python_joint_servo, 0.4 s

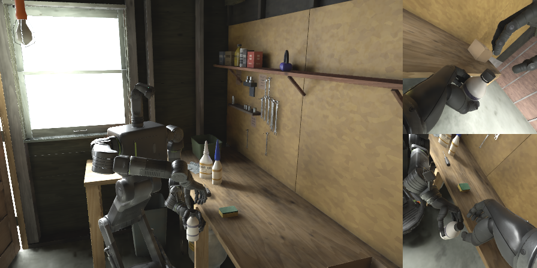R joints 101 25 -106 83 -49 56 123, 469 -10 234, 0 1 -100, -18 98 1, 39, tips 15 20 124, 21 74 125, 4 74 125, -12 74 122, -28 77 109. L joints 0 4 -41 105 -57 -46 141, 469 -9 113, 74 -62 -26, -64 -77 0, 47, tips 15 -13 124, 21 -74 126, 4 -76 125, -13 -76 121, -28 -70 109. Torso joints 332. Camera 1466 -856 904, -72 65 -25, 67 74 0
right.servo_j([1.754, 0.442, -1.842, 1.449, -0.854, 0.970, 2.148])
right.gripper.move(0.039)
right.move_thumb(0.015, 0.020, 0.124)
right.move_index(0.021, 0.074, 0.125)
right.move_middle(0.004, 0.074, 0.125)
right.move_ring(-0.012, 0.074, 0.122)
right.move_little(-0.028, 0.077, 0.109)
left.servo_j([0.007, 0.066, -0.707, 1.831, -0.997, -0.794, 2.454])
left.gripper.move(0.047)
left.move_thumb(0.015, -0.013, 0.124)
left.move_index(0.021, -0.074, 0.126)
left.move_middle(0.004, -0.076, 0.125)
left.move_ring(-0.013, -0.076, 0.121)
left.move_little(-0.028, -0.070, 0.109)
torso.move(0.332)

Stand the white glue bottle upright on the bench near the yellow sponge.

right.servo_j([1.706, 0.432, -1.863, 1.439, -0.879, 0.933, 2.128])
right.gripper.move(0.034)
right.move_thumb(0.015, 0.025, 0.124)
right.move_index(0.021, 0.072, 0.125)
right.move_middle(0.004, 0.073, 0.125)
right.move_ring(-0.012, 0.072, 0.122)
right.move_little(-0.028, 0.075, 0.109)
left.servo_j([0.024, 0.069, -0.709, 1.841, -0.950, -0.826, 2.389])
left.gripper.move(0.032)
left.move_thumb(0.017, -0.041, 0.118)
left.move_index(0.021, -0.057, 0.122)
left.move_middle(0.004, -0.066, 0.123)
left.move_ring(-0.012, -0.071, 0.121)
left.move_little(-0.027, -0.070, 0.109)
